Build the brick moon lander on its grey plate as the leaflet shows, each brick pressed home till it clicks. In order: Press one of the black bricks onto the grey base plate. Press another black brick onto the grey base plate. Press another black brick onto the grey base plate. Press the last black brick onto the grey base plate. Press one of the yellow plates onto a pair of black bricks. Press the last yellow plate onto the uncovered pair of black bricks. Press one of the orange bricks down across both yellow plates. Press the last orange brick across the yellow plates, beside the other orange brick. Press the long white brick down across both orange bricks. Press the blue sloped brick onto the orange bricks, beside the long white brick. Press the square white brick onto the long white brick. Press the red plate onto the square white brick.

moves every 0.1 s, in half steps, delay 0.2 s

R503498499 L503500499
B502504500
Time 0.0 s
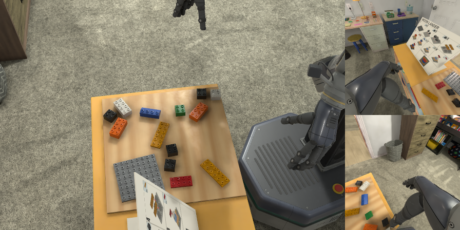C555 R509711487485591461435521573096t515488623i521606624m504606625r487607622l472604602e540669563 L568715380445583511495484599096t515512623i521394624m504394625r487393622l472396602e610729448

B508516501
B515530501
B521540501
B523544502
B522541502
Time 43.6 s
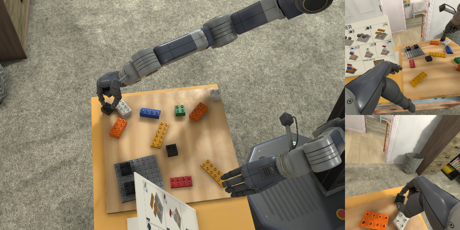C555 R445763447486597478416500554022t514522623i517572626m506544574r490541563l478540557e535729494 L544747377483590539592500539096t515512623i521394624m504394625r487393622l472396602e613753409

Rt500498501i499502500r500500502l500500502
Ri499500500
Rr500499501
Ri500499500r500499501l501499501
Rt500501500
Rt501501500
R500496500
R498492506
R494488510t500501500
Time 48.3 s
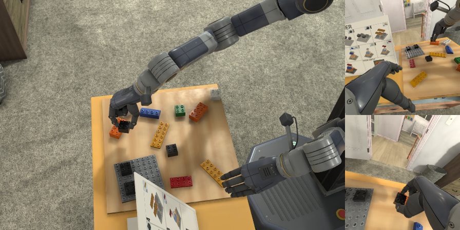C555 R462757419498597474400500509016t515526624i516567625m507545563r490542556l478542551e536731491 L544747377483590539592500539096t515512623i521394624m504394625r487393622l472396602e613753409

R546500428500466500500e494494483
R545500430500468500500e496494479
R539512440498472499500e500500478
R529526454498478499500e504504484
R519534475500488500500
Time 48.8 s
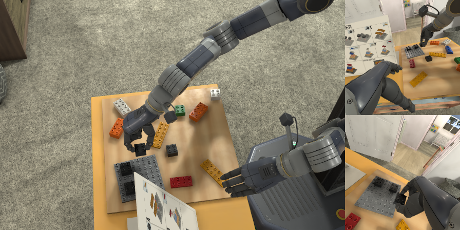C555 R475760399506597475403500476016t515526624i516567625m507545563r490542556l478542551e535730486 L544747377483590539592500539096t515512623i521394624m504394625r487393622l472396602e613753409

R507530492
R502518501
hold
hold
hold
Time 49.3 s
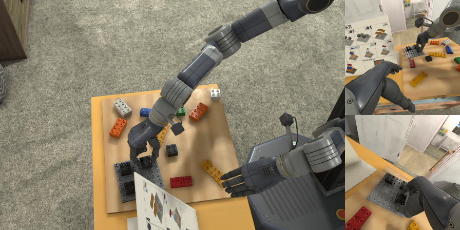C555 R477765397507597475404500473016t515526624i516567625m507545563r490542556l478542551e537732484 L544747377483590539592500539096t515512623i521394624m504394625r487393622l472396602e613753409

hold
hold
R501498503
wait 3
R504500500
R506502500500502500500
R504504501
R502506501
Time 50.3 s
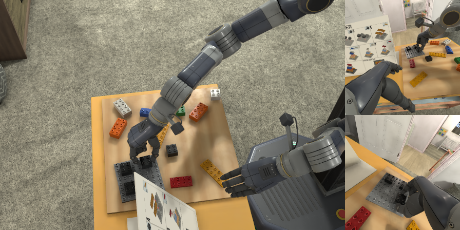C555 R477766397507597475404500473016t515526624i516567625m507545563r490542556l478542551e537732485 L544747377483590539592500539096t515512623i521394624m504394625r487393622l472396602e613753409

R502508501
R503508499
R502512501
R502518501
R502526501
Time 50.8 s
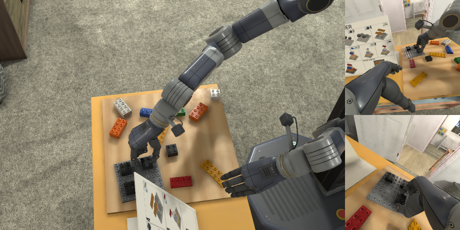C555 R477767397507597475404500474015t515526624i516567625m507545563r490542556l478542551e538733485 L544747377483590539592500539096t515512623i521394624m504394625r487393622l472396602e613753409

R502532501
R504530501
R504526501
hold
hold
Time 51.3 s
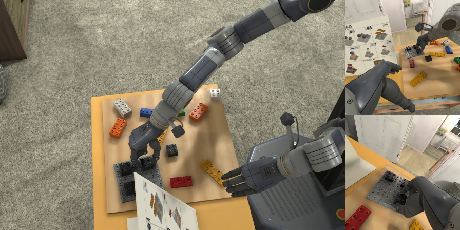C555 R477769397506596474404499473016t516525624i516566625m507545563r490542556l478542551e538733484 L545747377483590539592500539096t515512623i521394624m504394625r487393622l472396602e613753409

R504514501t500508499i500494499
R504504501t500501500i500500501
R504496501t500498500i500501500
R504488501t500497500i500502500
R504476501t500496500i500503500
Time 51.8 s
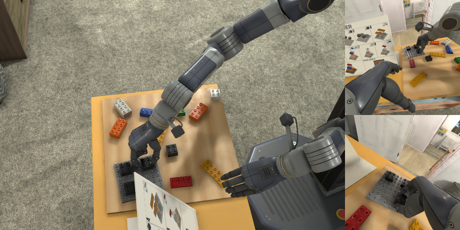C555 R477769397507597475404500474017t516524624i516567625m507545563r490542556l478542551e538733484 L544747377484590539592500539096t515512623i521394624m504394625r487393622l472396602e613753409

R504462501t500501500i500499500
R512456509497502501500t500495500i500507500m500499504r500499502l500499501e491490512
R527458519494502500500t500495500i500507500m500500506r500498506l500499503
R550470537486502497500i500507500m500500506l500499503
R568486551479504494500t500497500m500500506l501499506
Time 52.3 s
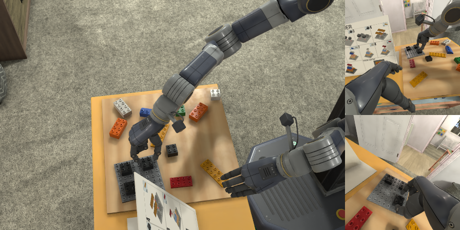C555 R479761398506596474403499475024t516520624i516572625m507544565r490541557l478541552e537732487 L544747377483590539592500539096t515512623i521394624m504394625r487393622l472396602e613754409

R570502552479506494500i499502500m500499505r500500502
R560516543483504495500r500500502l501499504
R537526526491502496500r500500502e552534525
R514528508496500499500r500500502
R504518501r500500502
